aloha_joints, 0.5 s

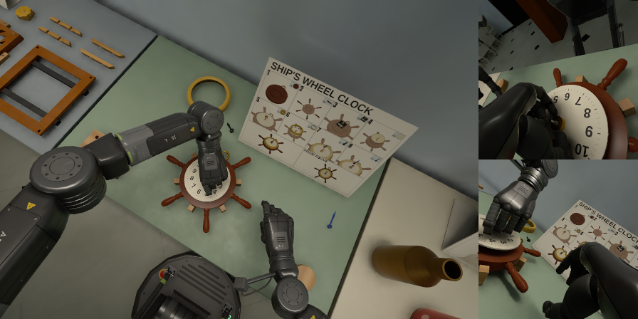R joints 58 43 -97 107 -18 -35 95, 477 -50 96, 37 32 -87, 77 42 49, 30, tips 14 16 125, 15 77 125, 6 43 74, -10 40 66, -22 39 59. L joints 70 17 -88 40 -68 92 58, 492 144 60, 0 0 -100, 78 63 0, 16, tips 17 -25 106, 17 -68 108, 6 -43 74, -10 -40 66, -21 -39 59. Torso joints 378. Base. Camera 361 9 788, 30 11 -95, 50 -86 6
[1.217, 0.292, -1.529, 0.695, -1.182, 1.598, 1.020, 0.16, 0.017, -0.025, 0.106, 0.017, -0.068, 0.108, 0.006, -0.043, 0.074, -0.010, -0.040, 0.066, -0.021, -0.039, 0.059, 1.009, 0.749, -1.686, 1.874, -0.311, -0.612, 1.656, 0.31, 0.014, 0.016, 0.125, 0.015, 0.077, 0.125, 0.006, 0.043, 0.074, -0.010, 0.040, 0.066, -0.022, 0.039, 0.059, 0.378, 0.000, 0.000, 0.000]

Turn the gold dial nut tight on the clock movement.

[1.136, 0.651, -1.485, 1.249, -1.218, 0.975, 1.925, 0.16, 0.017, -0.025, 0.106, 0.017, -0.069, 0.107, 0.006, -0.043, 0.074, -0.010, -0.040, 0.066, -0.021, -0.039, 0.059, 1.010, 0.749, -1.686, 1.871, -0.310, -0.610, 1.656, 0.31, 0.015, 0.016, 0.125, 0.015, 0.078, 0.125, 0.006, 0.044, 0.075, -0.010, 0.040, 0.067, -0.021, 0.039, 0.059, 0.378, 0.000, 0.000, 0.000]
